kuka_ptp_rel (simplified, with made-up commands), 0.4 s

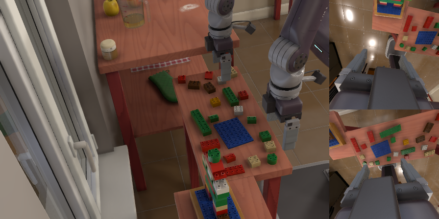R joints -26 30 17 101 0 32 26, 413 -20 1037, 0 0 -100, 0 -100 0, 92. L joints 23 16 21 118 0 26 -23, 352 310 1060, 0 0 -100, 0 -100 0, 94. Torso joints 829. Base. Camera 656 958 1759, -3 -75 -65, -98 15 -12

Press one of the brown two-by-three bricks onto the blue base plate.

R: PTP_REL {A1 5.97, A2 1.82, A3 2.77, A4 0.95, A5 0.37, A6 -5.88, A7 -3.46}
R: GRIP(44.8)
L: PTP_REL {A1 -0.08, A2 -0.08, A3 0.01, A4 0.09, A5 -0.04, A6 -0.03, A7 0.11}
